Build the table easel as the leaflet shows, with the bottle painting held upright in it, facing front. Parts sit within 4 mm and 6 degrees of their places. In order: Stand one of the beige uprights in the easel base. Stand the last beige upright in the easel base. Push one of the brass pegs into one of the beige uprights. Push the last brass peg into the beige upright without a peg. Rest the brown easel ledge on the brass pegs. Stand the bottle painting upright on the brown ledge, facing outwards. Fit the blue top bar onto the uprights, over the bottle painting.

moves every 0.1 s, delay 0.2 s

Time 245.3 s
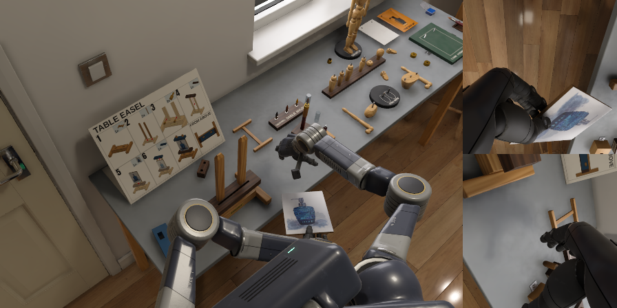C553 R557781463545586522418531548096t515488623i521606624m504606625r488607622l472602604e604711383 L557768390514537592500407537000t515460624i522446626m504447625r487449621l472449609e482694356

hold
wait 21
R499494496499502501500t500514501i500492501m500492500r500492500l500493504 L495494498
R499488493498505503500t500517501i500488501m500488500r500488500l500490505 L490488496
R499481489497508506500t500515501i500487501m500488500r500488500l500490505 L481481493
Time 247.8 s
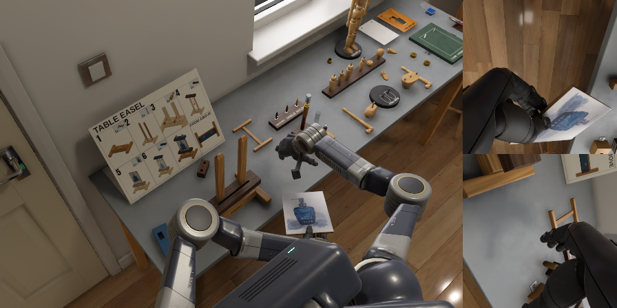C553 R557781462545586522418531548096t515489623i521605624m504606625r488606622l472603603e604711383 L556767390514537592500407537000t515460624i522446626m504447625r487449621l472449609e482694356

R499476486496511508500t500513500i500488500m500488500r500488500l500489503 L473475490501501500500
R500474486495513509500t500514500i500488500m500488500r500488500l500489501 L468474489504503502500e471477499
R500475487494514510500t500512500i500490500m500488500r500488500l500488500 L467478489506506504500t502461477i497528484m501507497e472477497
R500477488493515509500t500511500i500489500m500488500r500488500l500489500 L469482490509510504500e473480495
